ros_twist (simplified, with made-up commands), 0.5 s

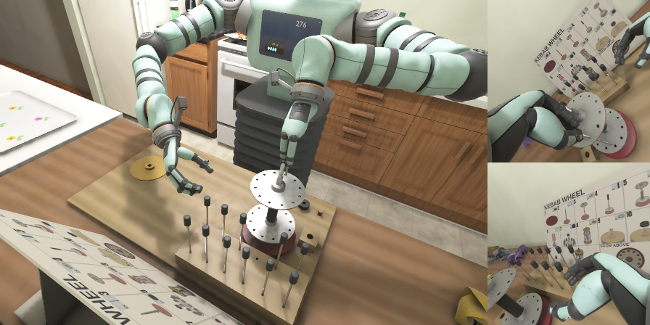R 572 28 151, -22 88 -43, 97 15 -18, 40, tips 13 13 105, 18 66 105, 3 66 105. L 483 180 218, -1 4 -100, -99 -17 0, 6, tips 13 -27 105, 18 -44 105, 4 -48 106. Base. Camera 914 287 541, -71 -34 -62, -48 87 7

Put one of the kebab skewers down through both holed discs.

right_twist: {linear: {x: 0.000, y: 0.001, z: 0.000}, angular: {x: 0.00, y: 0.00, z: 0.00}}
right_gripper: {position: 0.040}
right_thumb: {thumb_x: 0.000, thumb_y: 0.000, thumb_z: 0.000}
right_index: {index_x: 0.000, index_y: 0.000, index_z: 0.000}
right_middle: {middle_x: 0.000, middle_y: 0.000, middle_z: 0.000}
left_twist: {linear: {x: -0.002, y: 0.000, z: -0.017}, angular: {x: 0.00, y: 0.00, z: 0.00}}
left_gripper: {position: 0.000}
left_thumb: {thumb_x: 0.000, thumb_y: 0.000, thumb_z: 0.000}
left_index: {index_x: 0.000, index_y: -0.003, index_z: 0.000}
left_middle: {middle_x: 0.000, middle_y: 0.000, middle_z: 0.000}
cmd_vel: {linear: {x: 0.000, y: 0.000}, angular: {z: 0.000}}
